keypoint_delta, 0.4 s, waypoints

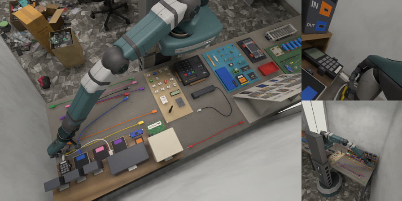R -430 863 42, -3 96 -27, -89 -15 -43, 0, tips 17 37 106, 19 52 108, 6 43 73. Base. Camera 1690, 3 93 38, 100 -3 0

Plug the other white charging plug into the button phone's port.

R502501491501499499501499499t501505497i501494496m500500497 B500500499
